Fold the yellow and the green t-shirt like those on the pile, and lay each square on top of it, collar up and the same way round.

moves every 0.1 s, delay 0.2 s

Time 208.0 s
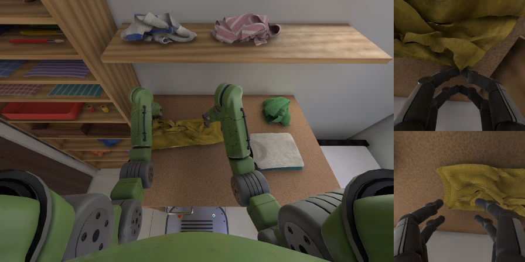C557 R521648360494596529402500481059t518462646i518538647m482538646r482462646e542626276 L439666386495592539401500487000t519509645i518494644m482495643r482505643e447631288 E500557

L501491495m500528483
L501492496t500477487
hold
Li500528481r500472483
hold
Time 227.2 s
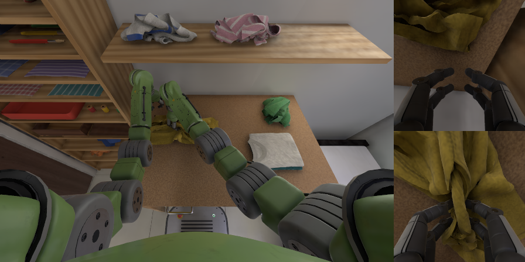C557 R471673372500600500442500419005t518488644i518509643m482510644r482489644e512608306 L439659400496594534401500488019t519518647i518482646m482482647r482518647e446620304 E500557

Rt500520490i500473485m500471484r500529484
Rt500521489i500472484m500471483r500530483
Rm500470482
hold
Rt500521489
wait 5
R500497495505502504500
R498495491510503508500
R498495488512504510500
R498494488512504510500
R498494489512504509500i500472483
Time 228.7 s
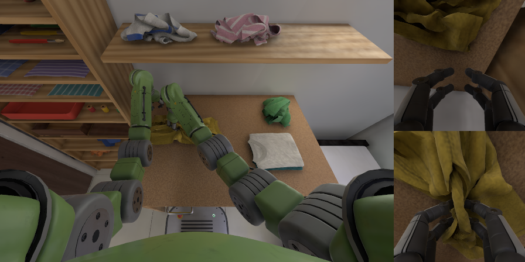C557 R470672370493599509439503421004t519488645i518509644m482510644r482490644e517618297 L439659400496594534401500488019t519518647i518482646m482482647r482518647e446620304 E500557

R497494490512504509500
R497494490512504510500
R497495489511504510500r500531482
R497495489511504509500
R497495490511503509500
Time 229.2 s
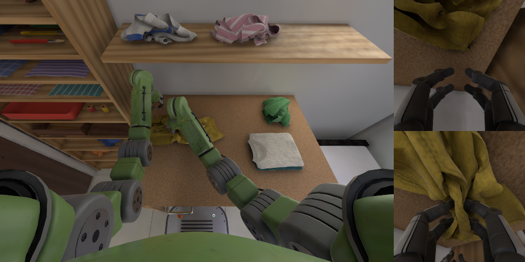C557 R468669365478592531432509427004t519488645i518508643m482509644r482489644e525631282 L439659400496594534401500488019t519518647i518482646m482482647r482518647e446620304 E500557

R499496493508502506500
hold
hold
hold
hold
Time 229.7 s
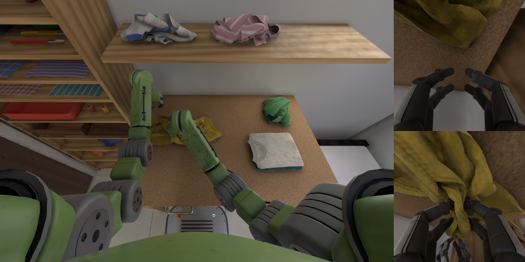C557 R467667363471585543429511431004t518488645i518508643m482509644r482489644e529635276 L438659401496594534401500488019t519518647i518482646m482482647r482518647e446620305 E500557

hold
R503498496501500501500
R505498494
R507498494502500502500e507501493
R507498494e507500492 Le500501503
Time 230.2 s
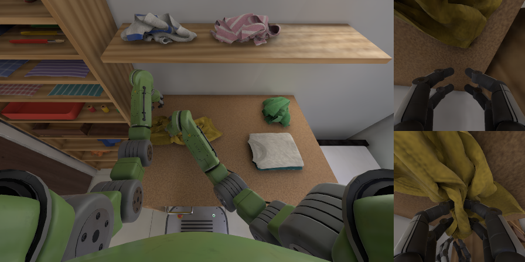C557 R468666362470585544429511431004t518488645i518508643m482509644r482489644e530636274 L439659401496594534401500488019t519518647i518482646m482482647r482518647e446620304 E500557

R507497494502500501500
R507498494502500501500
hold
R502499498
hold
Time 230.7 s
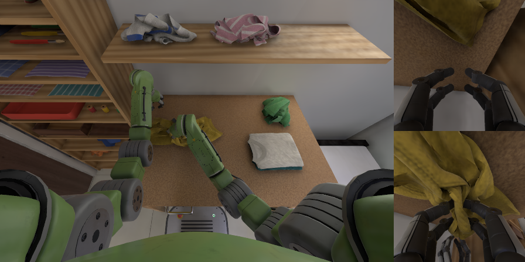C557 R470666360468583546429511431004t519488645i518508643m482509644r482489644e533637270 L438659401496594534401500488019t519518647i518482646m482482647r482518647e446621305 E500557

hold
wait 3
R504499497
R507499495
R508499494
R507499494
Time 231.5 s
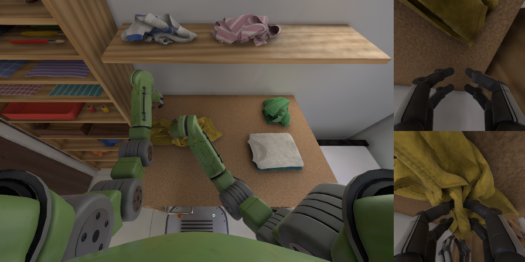C557 R472666359468583546429511431004t519488645i518508643m482509644r482489644e534637269 L439659401496594534401500488019t519518647i518482646m482482647r482518647e446621305 E500557

R505499495
hold
hold
hold
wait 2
R504499497
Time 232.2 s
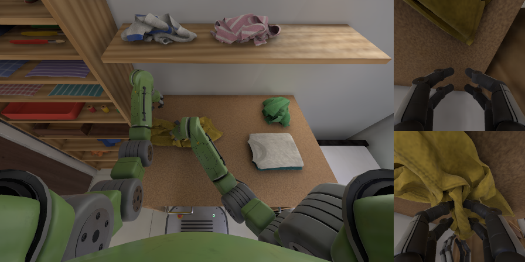C557 R473666357468583546429511431004t519488645i518508643m482509644r482489644e535638268 L439659401496594534401500488019t519518647i518482646m482482647r482518647e446621305 E500557

R507499495
R508499493
R507499494
R505499495
hold
R501499499
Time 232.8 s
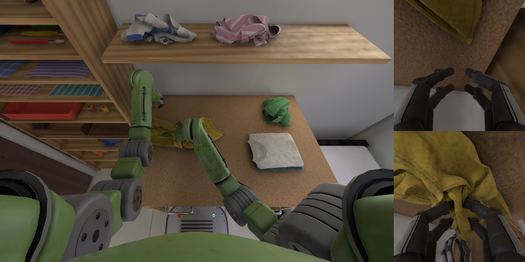C557 R476666355468583546429511431004t519488645i518508643m482509644r482489645e537639265 L439659401496594534401500488019t519518647i518482646m482482647r482518647e446621305 E500557

hold
hold
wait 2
R504499496
R507499494
R508499493
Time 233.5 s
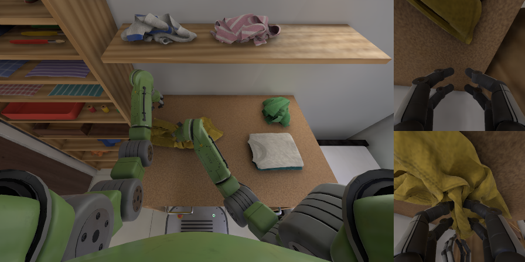C557 R476666355468583546429511431004t519488645i518508643m482509644r482489645e538639265 L439659401496594534401500488019t519518647i518482646m482482647r482518647e446621305 E500557

R508499493
Rm500470482
R504499497
hold
hold
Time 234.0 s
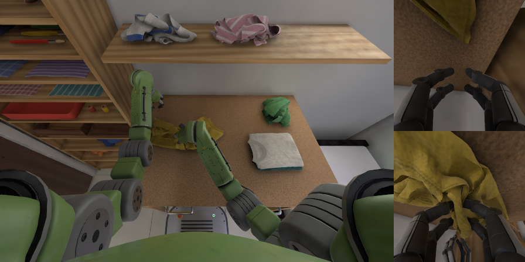C557 R479666353468583546429511431004t518488645i518508643m482509644r482490645e539639262 L439659401496594534401500488019t519518647i518482646m482482647r482518647e446621304 E500557

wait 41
L502502495
L502506491
L503508488
L503507489
L503508489
L503507489
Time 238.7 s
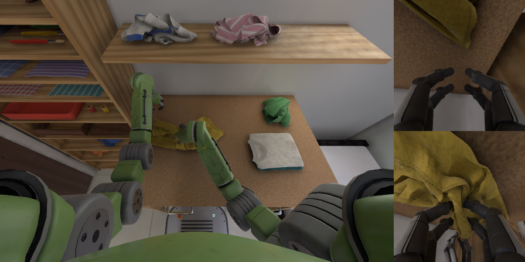C557 R479666353468583546429511431004t518488645i518508643m482510644r482490645e539639262 L439662397496594534401500488019t519518647i518482646m482482647r482518647e447624301 E500557

L503507489
L502508489
L502507493
L501506496
L501505498
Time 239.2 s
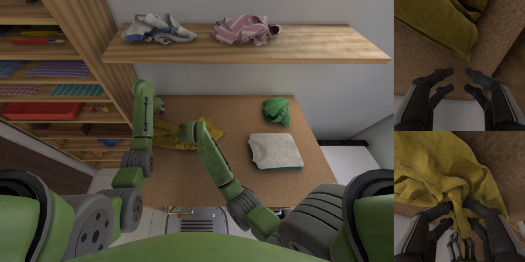C557 R479666353468583546429511431004t518488645i518508643m482510644r482490645e539639262 L440667392496594534401500488019t519518647i518482646m482482647r482518647e447628296 E500557

L501506498
L501506498
L501505498
L501503498
L501502498
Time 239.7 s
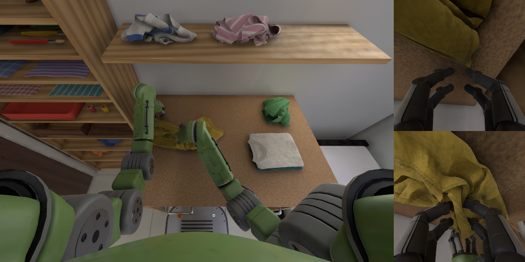C557 R479666353468583546429511431004t518488645i518508643m482510644r482490645e539639262 L440671392496594534401500488019t519518647i518482646m482482647r482518647e447629295 E500557

L501502499
L501502499
L501501499
L501501499
hold
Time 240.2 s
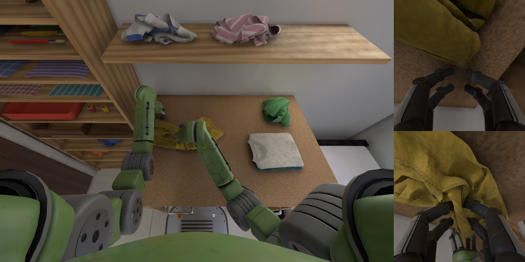C557 R479666353468583546429511431004t518488645i518508643m482509644r482490645e539639262 L440672392496594534401500488020t519518647i518482646m482482647r482518647e447630295 E500557

hold
L502501499
L502502499
Lt500501500
Li500499501
hold
L501502498
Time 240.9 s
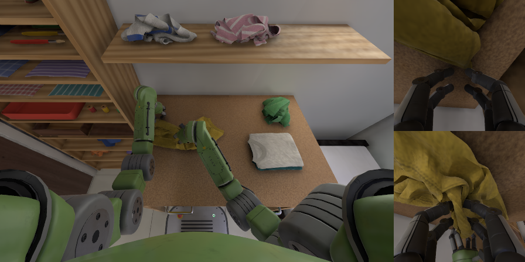C557 R479666353468583546429511431004t518488645i518508643m482509644r482490645e539639263 L440672392496594534401500488020t518518646i518483646m482482647r482518647e447630295 E500557

hold
L501502498i500498501
L502502498t500500501
L503502497
hold
L503502497t500499500i500497501
L504502496
hold
L504502496
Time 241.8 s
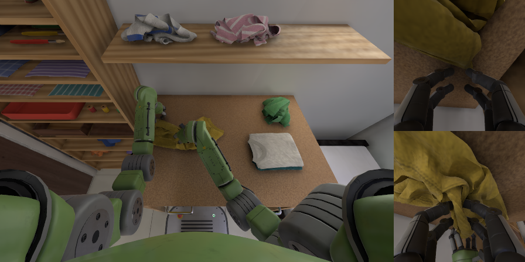C557 R479666353468583546429511431004t519488645i518508643m482509644r482490645e539639263 L441672392495594534401500488021t518519647i518483647m482482647r482518647e448630294 E500557

Li500497501
L504502497t501498499
hold
Li500496501
hold
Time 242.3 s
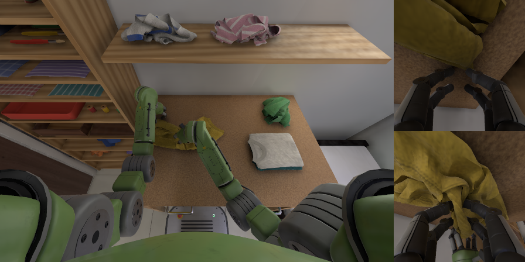C557 R479666353468583546429511431004t518488645i518508643m482509644r482490645e539639263 L441672391495594535401500488020t518519647i518483646m482482647r482518647e448630294 E500557

Lt501498500
hold
L502500498
L502497499
L502495499
L502493500
L501492502i500502500
L500492504t499501500
L499493505i500502499
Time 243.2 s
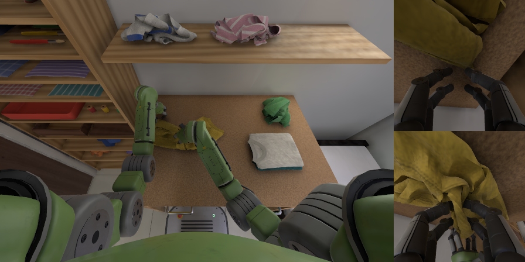C557 R479666353468583546429511431004t518488645i518508643m482509644r482490645e539639262 L442671391496594534401500488022t519517647i518479647m482482647r482518647e448630294 E500557

L499495505
L499495504
L499494504
L499493504
L499494505
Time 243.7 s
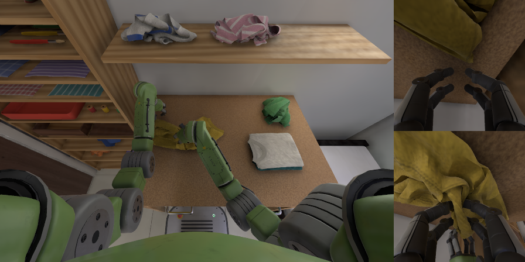C557 R479666353468583546429511431004t519488645i518508643m482509644r482490645e539639262 L441668394496594534401500488020t518518647i518482646m482482647r482518647e447627297 E500557

L499494505
L499494504
hold
hold
hold
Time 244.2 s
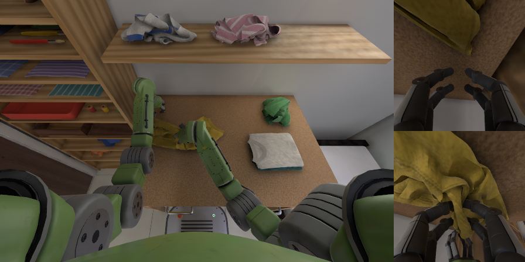C557 R479666353468583546429511431004t519488645i518508643m482509644r482490645e539639262 L440666397496594534401500488020t518518647i518482646m482482647r482518647e447625300 E500557

hold
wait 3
R496495498503502503500
R490491498505504505500
R488489497505504505500
R487489497505504505500
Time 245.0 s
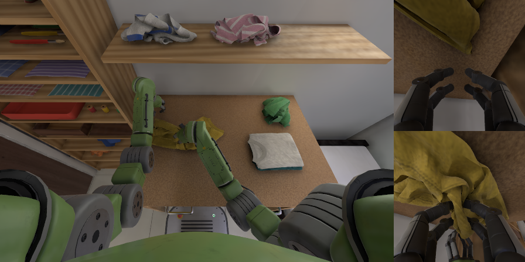C557 R477665353467580550427511433004t518488645i518508643m482509644r482489645e539640261 L440666397496594534401500488020t518518647i518482646m482482647r482518647e447625300 E500557

R487490498506504505500
R487489498506504506500 L501499499
R486489498505504506500
R486489498505504506500
R486489498506504505500
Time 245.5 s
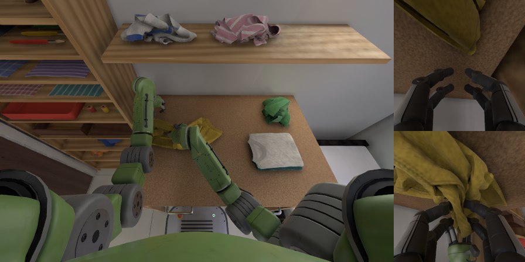C557 R470660353464573559421510439004t518488645i518508643m482509644r482489645e539640260 L440666397496594534401500488020t518518647i518482646m482482647r482518647e447625300 E500557

R487490498506504505500
R487490498505504506500i500472484
R488490498505504506500
R492493498
Rt500522489
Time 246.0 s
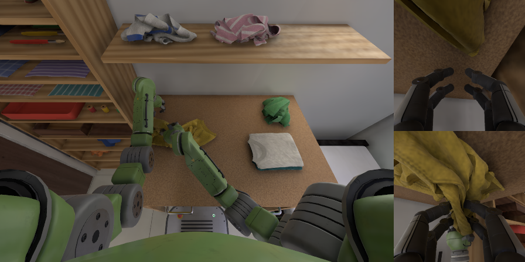C557 R463655353463565567416508446004t518488645i518508643m482509644r482489645e537641259 L440666397496594534401500488020t518518647i518482646m482482647r482518647e447625300 E500557

hold
hold
Ri500472483m500470482r500532481
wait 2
R503497496
R504495494
R505494493
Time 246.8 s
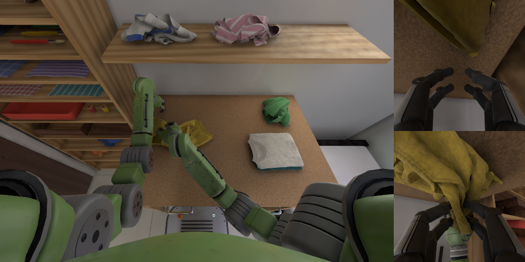C557 R461654353463563568416508447004t518488645i518508643m482509644r482489645e537641259 L440666397496594534401500488020t518518647i518482646m482482647r482518647e447625300 E500557

R505494492
R505495492
R505494492
R506493492t500522488r500532480
R506493492
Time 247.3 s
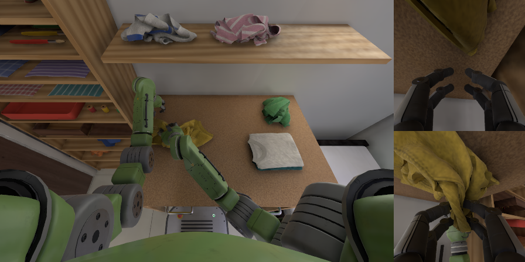C557 R463652349463563568416508447004t518488645i518508643m482509644r482489645e539641257 L440666397496594534401500488020t518518647i518482646m482482647r482518647e447625300 E500557

R506493492m500469482
R506493492
R505494493i500471483
Rm500469481
Rr500533479
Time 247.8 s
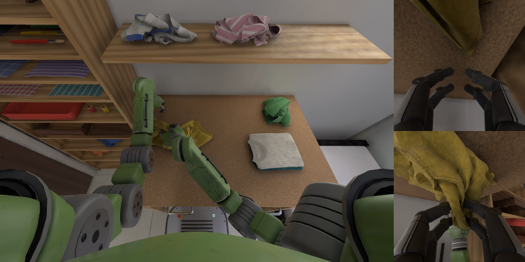C557 R466650346463563568416508447004t518488645i518508643m482509645r482489646e541641255 L440666397496594534401500488020t518518647i518482646m482482647r482518647e447625300 E500557

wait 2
R504494495
R506492492
R507491490
R507491490
R506492492
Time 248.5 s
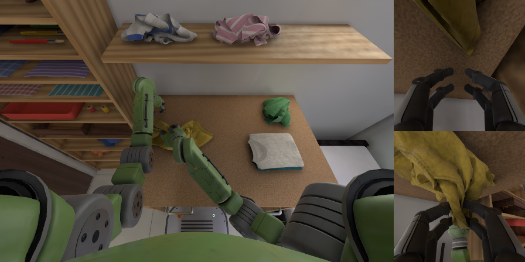C557 R467650345463563568416508447003t518488645i518508643m482509645r482489646e542641254 L440666396496594534401500488020t518518647i518482646m482482647r482518647e447625300 E500557

Rt501523488
Rm500468480
hold
Rt500523488
R504493495r500534478
R506492493
R507490490
R508489489m500468479
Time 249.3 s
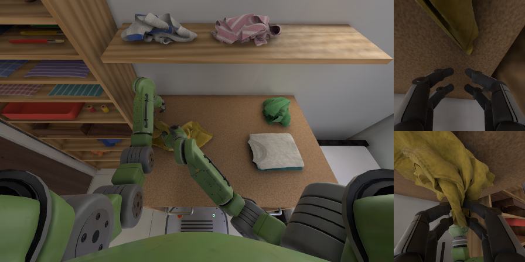C557 R468649343463564567416508446003t518489645i518508644m482509646r482489647e543641253 L440666396496594534401500488020t518518647i518482646m482482647r482518647e447625299 E500557

R508489488i500470483
R507490490
Ri500470482 L502497497
Rm500467479r500535477
hold
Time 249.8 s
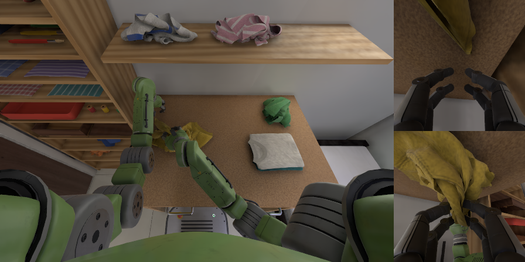C557 R469648341463564567416508446003t518488645i518508644m482510646r482488647e545641251 L440666396496594534401500488020t518518647i518482646m482482647r482518647e448625299 E500557

Rt501524487
Rm500467478
hold
R504491493
R506490491
R508489489
R508492489m500469480
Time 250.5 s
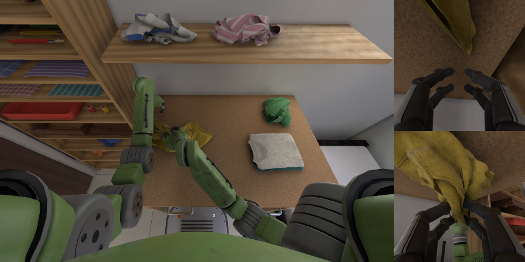C557 R470646340463564568416508447003t518488645i518508644m482508645r482490647e545641251 L440666396496594534401500488020t518518647i518482646m482482647r482518647e448625299 E500557

R506491491t500524487
R505493492
hold
hold
Ri500470482
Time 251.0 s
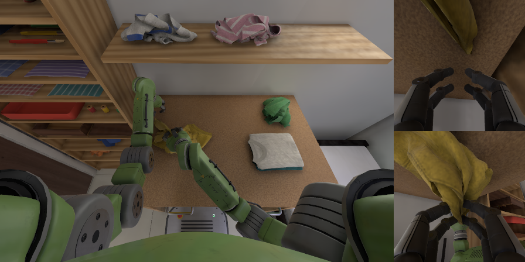C557 R471645338463563568416508447003t518488645i518508644m482508645r482491647e547641250 L440666396496594534401500488020t518518647i518482646m482482647r482518647e447625299 E500557

hold
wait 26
R505492493
R507491490
R508490488
R508490488
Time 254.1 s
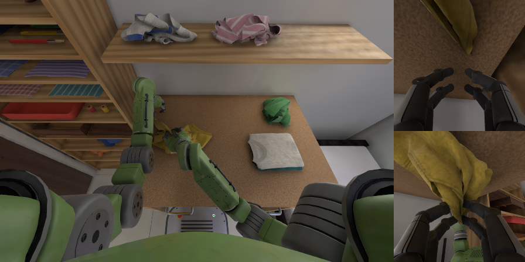C557 R472645338463563568416508447003t518488646i518508644m482508645r482491647e547641249 L440666396496594534401500488020t518518647i518482646m482482647r482518647e447625299 E500557

R507490490
hold
hold
hold
hold
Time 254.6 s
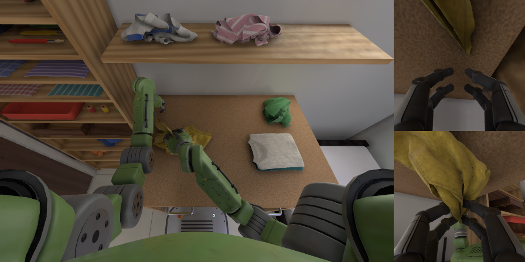C557 R473644336463564568416508447003t518488646i518508644m482508645r482491647e548640248 L440666396496594534401500488020t518518647i518482646m482482647r482518647e448625299 E500557

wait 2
R507490490
R509489488
R509488486m500468479
R509488486
R507492490i500469481
Rt500525486
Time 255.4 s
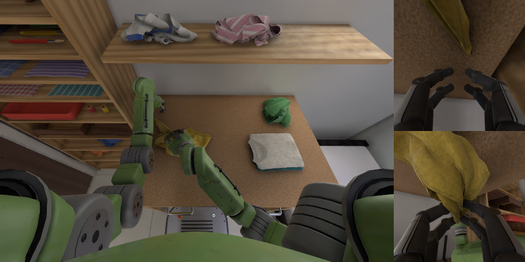C557 R475642333462563568416508447003t518488646i518508645m482508645r482492646e550640247 L440666396496594534401500488020t518518647i518482646m482482647r482518647e447625299 E500557

Ri500469480
Rr500533478
hold
hold
hold
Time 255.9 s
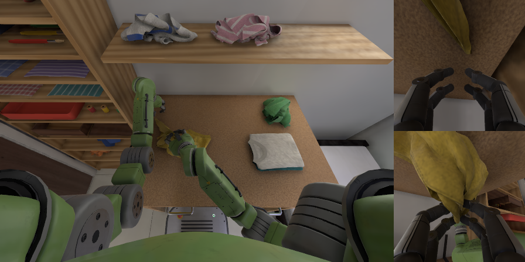C557 R475642333462563568416508447003t518488646i518508645m482508645r482492646e550640246 L440666396496594534401500488020t518518647i518482646m482482647r482518647e448625299 E500557

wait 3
R507493491
R508491488
R509490486
R509490486
Rt500526486
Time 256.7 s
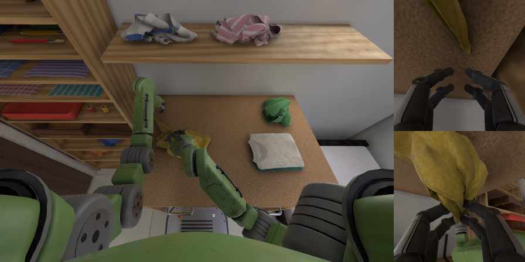C557 R476641332462562568416508447003t518488646i518508645m482508645r482492646e552640245 L440666396496594534401500488020t518518647i518482646m482482647r482518647e448625299 E500557

R507491490i500468480m500467479
hold
Ri500468479m500467478r500534478
Rt501527485
Ri500468479m500466478
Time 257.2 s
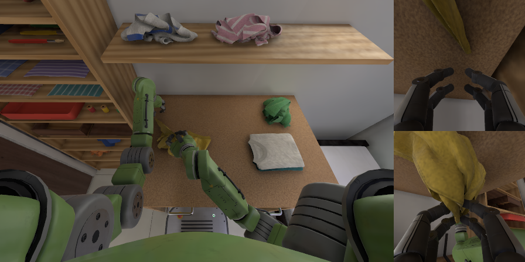C557 R477640331462563568416507446003t518488647i518507646m482508646r482492646e552640244 L440666396496594534401500488020t518518647i518482646m482482647r482518647e448625298 E500557

hold
Rt500527484r500534477
Rr500535477
hold
Ri500467479
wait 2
R508491489i500467478
R510489486
R511488485
R511487484501501500500
Rm500465477
Rt501527484
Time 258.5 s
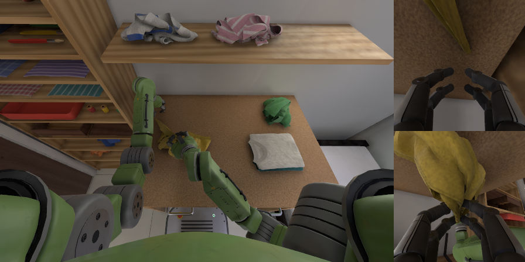C557 R478639328463562568416508447003t518489647i518507646m482508646r482492647e554640243 L441666396496594534401500488020t518518647i518482646m482482647r482518647e448625298 E500557

Rr500535476
Ri500466477
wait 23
R509489486
R511487484
R512486482t501528484
R512485482
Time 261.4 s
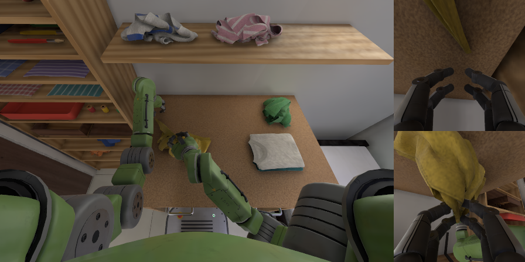C557 R479639327463563569416508447003t518489647i518508646m482508646r482491647e555639242 L441666395496594534401500488020t518518647i518482646m482482647r482518647e448625298 E500557

hold
hold
hold
hold
hold
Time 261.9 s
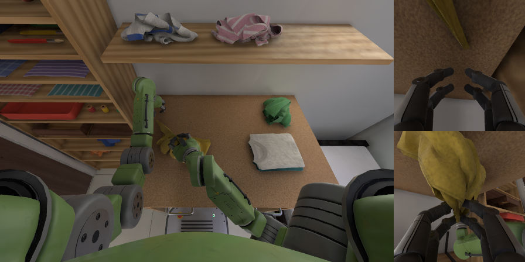C557 R480637325463563569416508447003t518489647i518508646m482508646r482491647e556639241 L441666395496594534401500488020t518518647i518482646m482482647r482518647e448625298 E500557

Rr500536476
hold
Ri500465477
Rm500464476r500536475
hold
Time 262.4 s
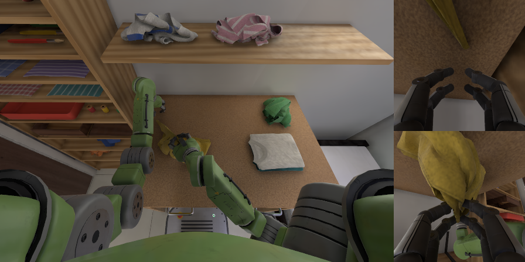C557 R480637325463563569416508447003t518489647i518508646m482508647r482492647e556639241 L441666395496594534401500488020t518518647i518482646m482482647r482518647e448625298 E500557

hold
Ri500464476
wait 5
R510488486
R511487484
R512486483
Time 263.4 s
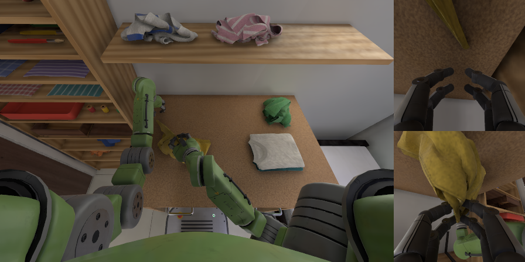C557 R481637325463563569416508447002t518490647i518508647m482508647r482492647e557639241 L441666395496594534401500488020t518518647i518482646m482482647r482518647e448625298 E500557

R512485483t501527484
R510486484
hold
hold
hold
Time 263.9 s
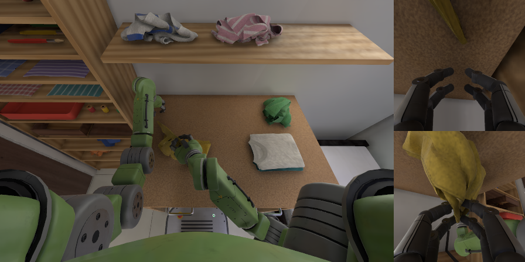C557 R482636323463563568416508447002t518490647i518508647m482508647r482491648e558638240 L441666395496594534401500488020t518518647i518482646m482482647r482518647e448625298 E500557

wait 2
R508489488
R507491490 L502493491
R505495493 L501488481503502501500
R503497495 L500485474505503501500
R502499496 L500485472505503501500
